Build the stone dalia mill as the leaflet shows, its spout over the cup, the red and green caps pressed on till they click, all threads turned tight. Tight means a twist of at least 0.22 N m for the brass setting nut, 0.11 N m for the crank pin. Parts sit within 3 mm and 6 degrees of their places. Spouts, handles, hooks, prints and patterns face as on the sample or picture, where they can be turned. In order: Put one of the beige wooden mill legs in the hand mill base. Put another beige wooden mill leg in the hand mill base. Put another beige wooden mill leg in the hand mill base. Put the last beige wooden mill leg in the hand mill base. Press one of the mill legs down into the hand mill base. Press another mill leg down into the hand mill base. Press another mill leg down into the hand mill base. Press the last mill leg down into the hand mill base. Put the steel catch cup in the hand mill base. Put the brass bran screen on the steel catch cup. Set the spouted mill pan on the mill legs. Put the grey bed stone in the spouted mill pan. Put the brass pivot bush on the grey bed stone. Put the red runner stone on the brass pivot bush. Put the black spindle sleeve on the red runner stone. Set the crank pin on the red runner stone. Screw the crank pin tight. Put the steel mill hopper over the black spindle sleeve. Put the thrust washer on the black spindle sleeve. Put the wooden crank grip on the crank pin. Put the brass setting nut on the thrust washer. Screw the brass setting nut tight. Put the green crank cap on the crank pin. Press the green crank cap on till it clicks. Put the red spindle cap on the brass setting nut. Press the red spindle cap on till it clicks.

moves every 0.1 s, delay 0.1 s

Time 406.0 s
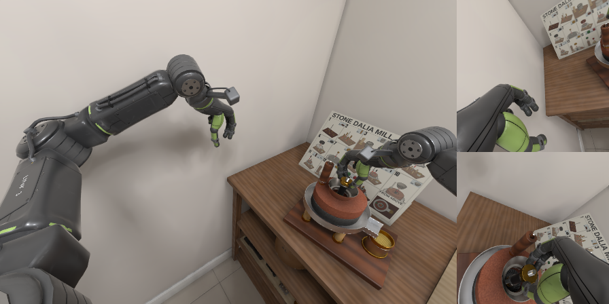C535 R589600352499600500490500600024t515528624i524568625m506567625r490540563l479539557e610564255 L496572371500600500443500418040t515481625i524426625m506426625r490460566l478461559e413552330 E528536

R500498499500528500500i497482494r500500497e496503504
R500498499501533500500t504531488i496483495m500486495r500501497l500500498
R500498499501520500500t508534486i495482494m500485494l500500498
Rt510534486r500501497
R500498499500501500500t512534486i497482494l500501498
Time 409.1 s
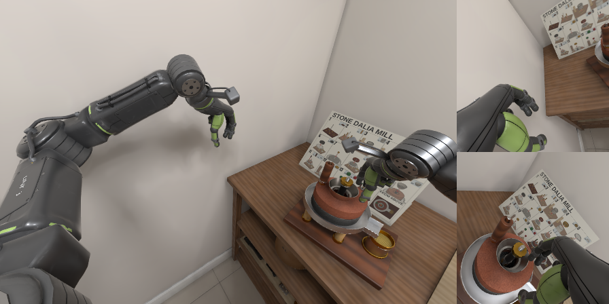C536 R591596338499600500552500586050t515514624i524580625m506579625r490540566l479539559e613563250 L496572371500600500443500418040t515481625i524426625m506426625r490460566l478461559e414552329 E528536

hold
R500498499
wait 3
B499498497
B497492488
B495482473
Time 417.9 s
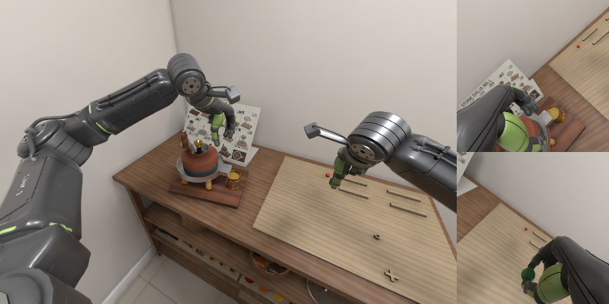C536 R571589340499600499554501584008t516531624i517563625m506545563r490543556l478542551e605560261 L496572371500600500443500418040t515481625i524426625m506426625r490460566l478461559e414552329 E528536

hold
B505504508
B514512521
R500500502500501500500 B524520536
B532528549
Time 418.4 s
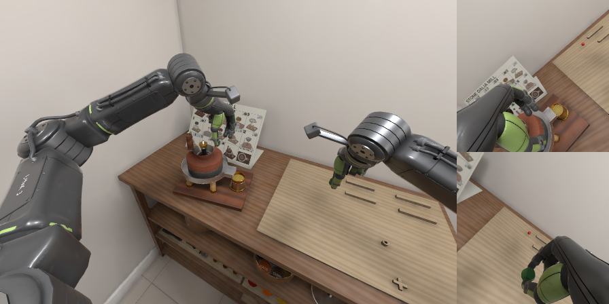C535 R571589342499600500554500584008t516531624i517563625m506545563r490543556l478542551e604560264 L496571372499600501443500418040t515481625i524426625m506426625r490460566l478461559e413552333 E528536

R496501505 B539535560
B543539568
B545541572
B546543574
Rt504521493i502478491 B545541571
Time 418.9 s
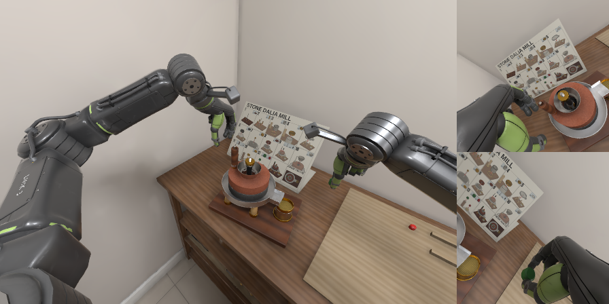C536 R570590340499600499555501584008t516531624i517563625m506545563r490543556l478542551e605560254 L496572371500600500443500418040t515481625i524426625m506426625r490460566l478461559e417552328 E528536

B541537565
B536533557
B529526546
Rt502521493i503480492 B521518532
B511509517
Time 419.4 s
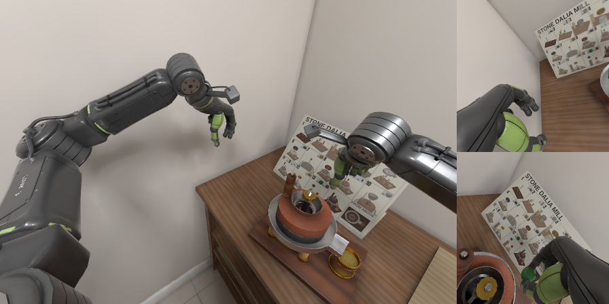C536 R571589339500600499555501584008t518530624i516562625m506545563r490543556l478542551e606559256 L496572370500600500443500418040t515481625i524426625m506426625r490460566l478461559e416552327 E528536

R503498495
hold
Rt501522492i503479492
hold
hold
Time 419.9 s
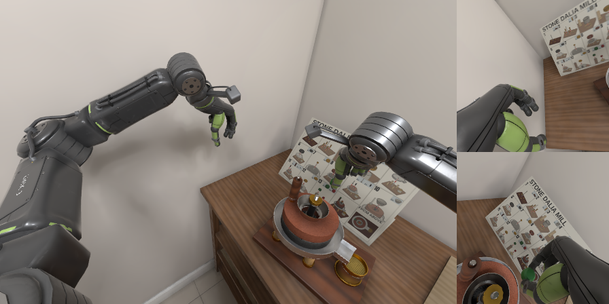C535 R571589340499600500555501584008t517530624i516562625m506545563r490543556l478542551e605560262 L496571371500600501443500418040t515481625i524426625m506426625r490460566l478461559e414552331 E528536

hold
hold
hold
hold
Rt501521493i504480493
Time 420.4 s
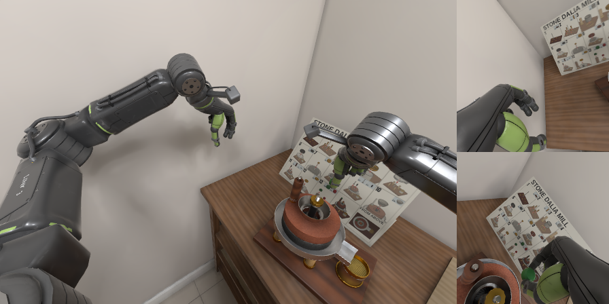C536 R571589340499600499555501584008t517530624i515562625m506545563r490543556l478542551e605560261 L496572371500600500443500418040t515481625i524426625m506426625r490460566l478461559e414552329 E528536

R497498500500498500500
R492495501500495500500
R486491502500490500500
R479487502500485500500
R476485502500483500500
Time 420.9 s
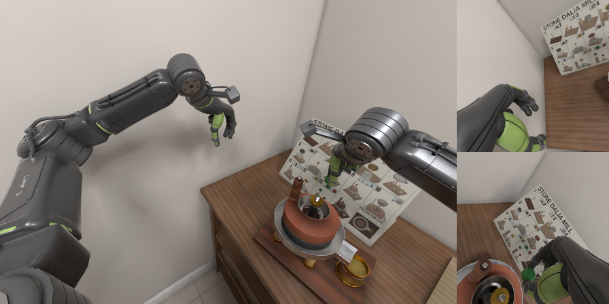C536 R565586342500600499542501591008t515530624i518563625m506545563r490543556l478542551e603558263 L496572371500600500443500418040t515481625i524426625m506426625r490460566l478461559e414552329 E528536

R475484503500482500500
R475485504501482500500
R475487503501482500500t505520493i501480492
R478492502500484501500
R482501502500487501500
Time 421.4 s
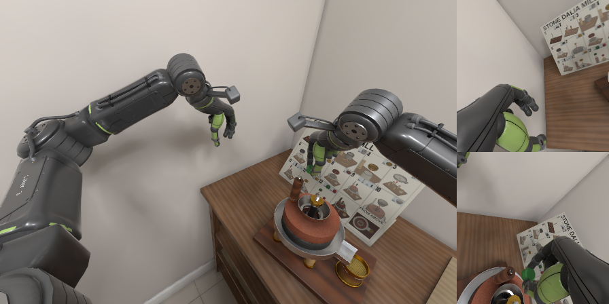C536 R551580344500600499511501599008t516530624i517563625m506545563r490543556l478542551e599556267 L496572371500600500443500418040t515481625i524426625m506426625r490460566l478461559e414552329 E528536

R489509501500492500500
R495512499
R499510498
hold
hold
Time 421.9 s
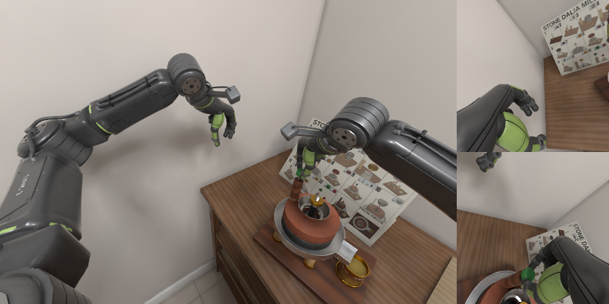C536 R548584345500600499504501600008t517530624i516562625m506545563r490543556l478542551e598559267 L496572371500600500443500418040t515481625i524426625m506426625r490460566l478461559e414552329 E528536

hold
R501502500500500499500
R501506500499500498500t501520493
R501507499499500498500
R501506499
R501506499
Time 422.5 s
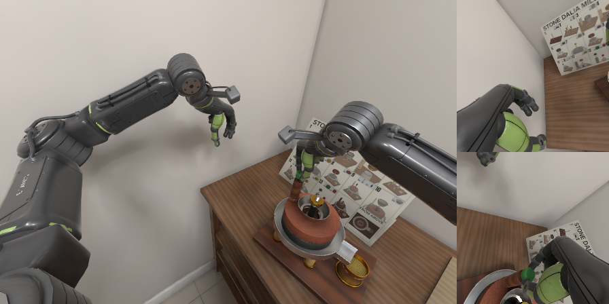C536 R549587345502600498504502600008t516530624i516562625m506545563r490543556l478542551e598560268 L496572371500600500443500418040t515481625i524426625m506426625r490460566l478461559e414552329 E528536

R501505498e501501499
Re500500500
hold
R500500499
hold
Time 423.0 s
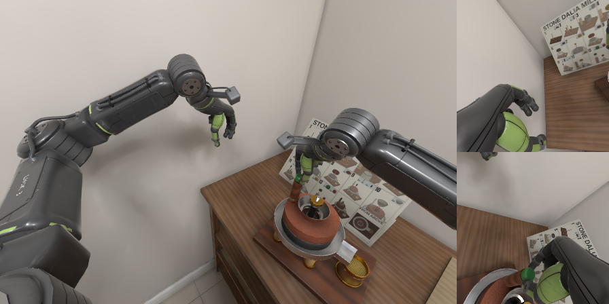C536 R549589345502600498504502600008t516530624i516562625m506545563r490543556l478542551e598561268 L496572371500600500443500418040t515481625i524426625m506426625r490460566l478461559e414552329 E528536

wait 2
Rt501511497i501490497
Rt499500500i500499500
Rt500498500i500502500
Rt500496500i500504500
Rt500490500i500511500m500500502r500499502l500499501
R501499498t500477500i500524500m500499506r500498506l501497503
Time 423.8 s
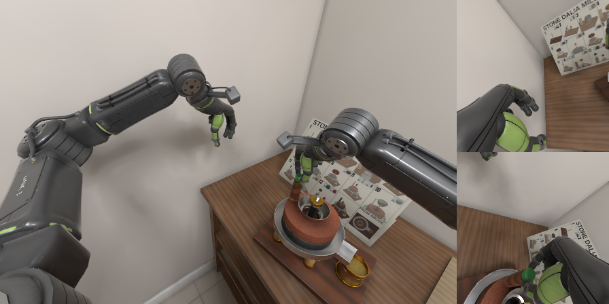C536 R549589346502600498504502600012t516527624i516565625m506545563r490543556l478542551e598561268 L496572371500600500443500418040t515481625i524426625m506426625r490460566l478461559e414552329 E528536

Rt499469500i499532500m500500507r500499504l500499504
Rt500473500i500528499m500500506r500497504l501499503
Rm500500506r500499505l500501504
Rt500492499i500507499l501499505
Rt500495499i500504499
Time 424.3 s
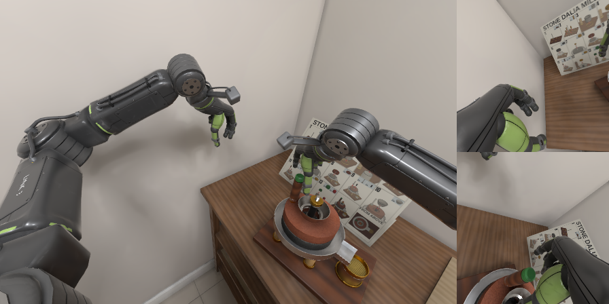C536 R549589345502600498504502600066t516492624i516603625m506544572r490539563l478540556e598561268 L496572371500600500443500418040t515481625i524426625m506426625r490460566l478461559e414552329 E528536

Rm500500501r500500502
R500498498t499500500i499500500r500500501
R498497494501499501500t500502501i500498501
R495496489i500497501
R494501486501500502500
